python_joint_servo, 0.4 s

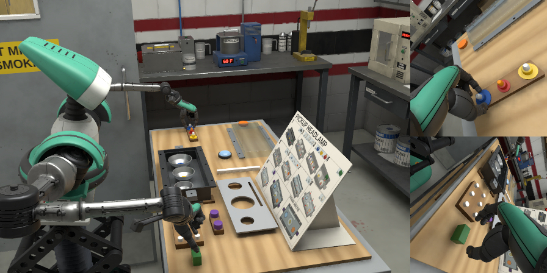R joints 66 111 -61 115 138 -64 -102, 383 -390 86, 36 0 -93, 0 100 0, 55, tips 15 12 124, 24 82 125, 7 82 125, -10 40 66, -21 39 60. L joints 56 97 -53 94 95 -45 -1, 492 541 43, 1 0 -100, -100 -1 -1, 13, tips 15 -26 124, 15 -66 125, 6 -43 74, -10 -40 66, -21 -39 59. Torso joints 208. Base. Camera 293 -1270 773, 14 91 -40, 99 -16 -3
right.servo_j([1.153, 1.930, -1.059, 2.007, 2.410, -1.114, -1.782])
right.gripper.move(0.055)
right.move_thumb(0.015, 0.012, 0.124)
right.move_index(0.024, 0.082, 0.125)
right.move_middle(0.007, 0.082, 0.125)
right.move_ring(-0.010, 0.040, 0.066)
right.move_little(-0.021, 0.039, 0.060)
left.servo_j([0.974, 1.700, -0.930, 1.642, 1.665, -0.788, -0.024])
left.gripper.move(0.013)
left.move_thumb(0.015, -0.026, 0.124)
left.move_index(0.015, -0.066, 0.125)
left.move_middle(0.006, -0.043, 0.074)
left.move_ring(-0.010, -0.040, 0.066)
left.move_little(-0.021, -0.039, 0.059)
torso.move(0.208)
base.move(0.000, 0.000, 0.000)

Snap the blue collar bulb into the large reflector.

right.servo_j([1.153, 1.929, -1.057, 2.007, 2.409, -1.114, -1.780])
right.gripper.move(0.056)
right.move_index(0.024, 0.083, 0.125)
right.move_ring(-0.010, 0.039, 0.066)
left.servo_j([0.970, 1.698, -0.935, 1.640, 1.664, -0.779, -0.025])
left.gripper.move(0.010)
left.move_thumb(0.015, -0.030, 0.124)
left.move_index(0.015, -0.064, 0.125)
